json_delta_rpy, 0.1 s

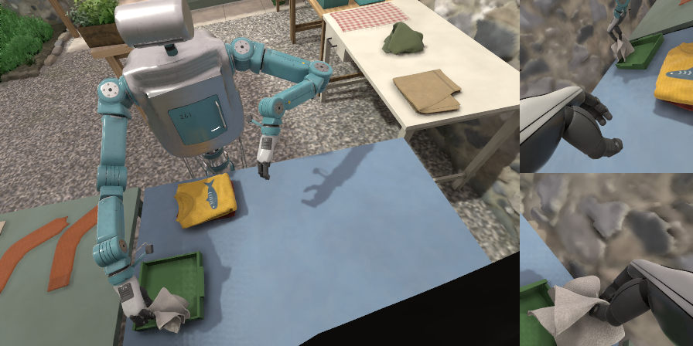R 731 -332 136, 28 1 -96, 96 3 28, 5, tips 20 28 125, 17 50 125, 3 46 125. L 440 162 203, 4 -2 -100, -83 55 -5, 36, tips 15 -21 124, 21 -72 125, 4 -73 125. Base. Camera 988 15 938, -59 13 -80, 36 92 -12

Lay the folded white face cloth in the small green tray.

{"right": {"position": {"x": 0.1, "y": 0.3, "z": -0.9}, "grip": 0.01}}
